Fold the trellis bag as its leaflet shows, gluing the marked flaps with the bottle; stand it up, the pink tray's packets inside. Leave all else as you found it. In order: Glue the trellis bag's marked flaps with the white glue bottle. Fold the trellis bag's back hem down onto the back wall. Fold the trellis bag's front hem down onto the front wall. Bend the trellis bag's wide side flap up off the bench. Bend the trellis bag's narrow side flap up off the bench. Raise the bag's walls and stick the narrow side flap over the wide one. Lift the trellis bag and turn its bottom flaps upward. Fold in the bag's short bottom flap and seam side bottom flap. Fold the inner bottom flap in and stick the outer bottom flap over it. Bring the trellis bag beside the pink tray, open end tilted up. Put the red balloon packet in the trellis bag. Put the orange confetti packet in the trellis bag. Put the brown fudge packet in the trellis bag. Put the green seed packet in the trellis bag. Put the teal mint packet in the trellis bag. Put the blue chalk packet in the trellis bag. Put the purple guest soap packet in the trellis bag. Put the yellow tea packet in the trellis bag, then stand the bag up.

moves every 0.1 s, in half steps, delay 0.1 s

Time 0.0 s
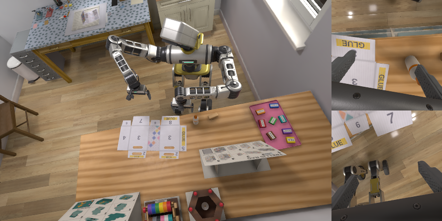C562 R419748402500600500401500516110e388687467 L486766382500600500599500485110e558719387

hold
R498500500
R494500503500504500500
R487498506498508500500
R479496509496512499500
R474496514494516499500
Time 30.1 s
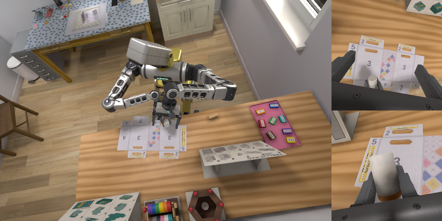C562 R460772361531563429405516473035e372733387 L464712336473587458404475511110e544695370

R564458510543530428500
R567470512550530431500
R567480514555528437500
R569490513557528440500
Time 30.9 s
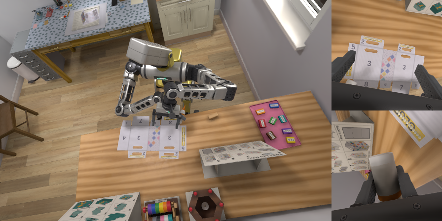C562 R489763366568560458463577552035e384757386 L464712336473587458404475511110e544695370

R564512510562526442500
R563528512566522445500
R561546513569518451500
R556562511571516452500
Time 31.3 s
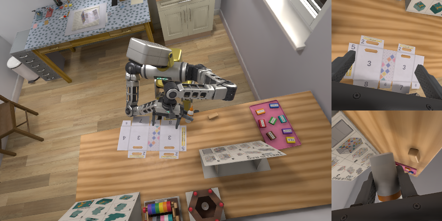C562 R503767368584545469504550586035e394776394 L464712336473587458404475511110e544695370

R546570511570514456500
R532562507553510465500
R519546503535506478500
R508532501517502489500
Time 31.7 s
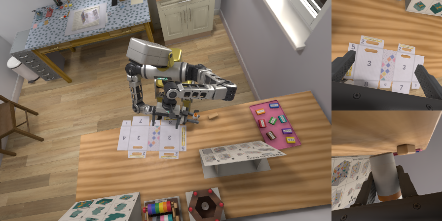C562 R512780370593531479521505598035e401791409 L464712336473587458404475511110e544695370

R502522502
hold
R500504500
hold
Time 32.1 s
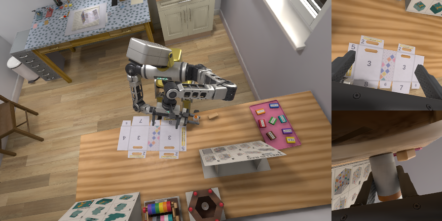C562 R512784370594529480521500598035e401793412 L464712336473587458404475511110e544695370

hold
R500502500500500502540 L496542485498522488460
L493582467498544474460
R500500500 L491602457499554466460
R496496501 L489598457497554466460
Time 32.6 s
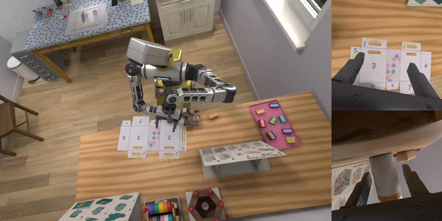C562 R512785370593530480521500598072e401793412 L464721333474589461405484526070e543698368

R473482506 L489598459495554468460
R447468510500500500535 L491598459497554468470
R437460512 L491598459499556470500e474536478
R437460510497498505500 L491596459502558473500e473534480
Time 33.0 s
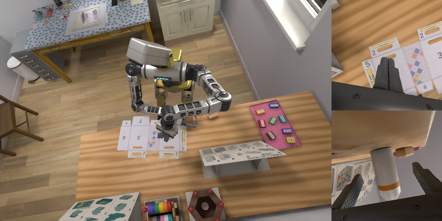C562 R507781371593530480521500598105e397793412 L462742324483593468421506561000e538707362

R429462499485488523500 L491596459502558475500
R418466491472476543500 L491596459502558475500
R410480484470466551500e440410429 L492592461504558473500
R408498484474458553500e448412443 L492588463504558473500
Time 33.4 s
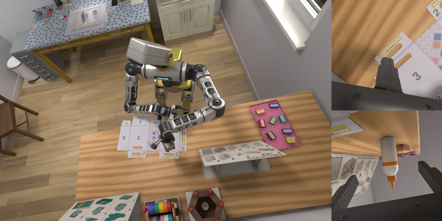C562 R492773371589543484512513598110e384784405 L460762315489596476456517588000e531715357

R402508481476456552500e455418459 L492596463504558475500
R398508480476456550500 L492600463505556479500
R395508478476456550500 L496566476504536487500
R395508478476454552500 L499522492
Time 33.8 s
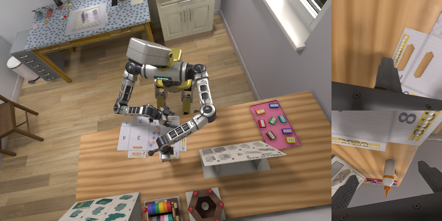C562 R471774368570572497474529592110e374767396 L458783307498598482499518598000e520724354

R395508478476456552500
R395508474476456550500
R401510475478456550500
R411518478480456552500
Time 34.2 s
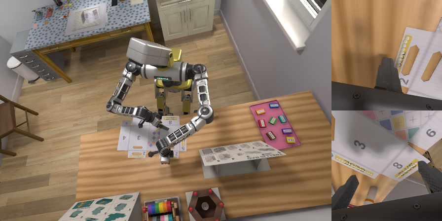C562 R451775364543590501440528575110e368753393 L458786306499599483505517598000e519726354

R424540484488452551500e494452491
R437562488497452545500e495456493
R460568492502470528500e497476496
R483562497e496502503
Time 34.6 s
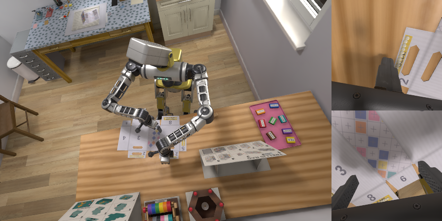C562 R432783360504600499410504543110e366743391 L458786306499598483505517598000e519726354

R496546499
R500532500
R502516500
hold
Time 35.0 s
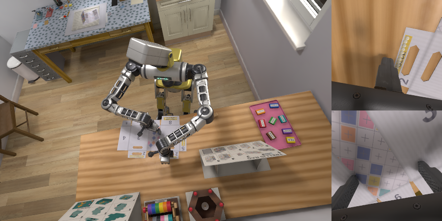C562 R430793359500600500408500539109e365744392 L458785306499598483505517598000e519726354

hold
hold
hold
L500502498
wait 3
L498514498
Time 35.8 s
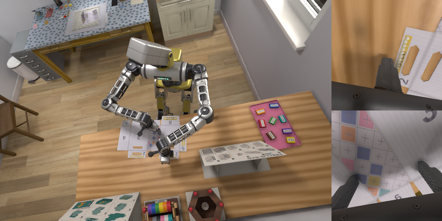C562 R430793359500600500408500539109e365744392 L458786306499598483505517598000e519726354

L498530498
L498538500
L500534500500502500500
L499520504
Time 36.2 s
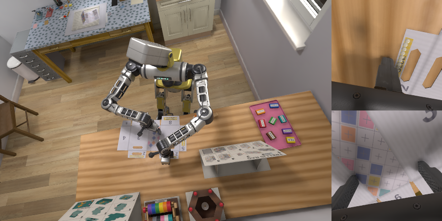C562 R430793359500600500408500539109e365744392 L457791306499598483505517598000e518728354

L501510506
L499504508
L502502510
L502498510
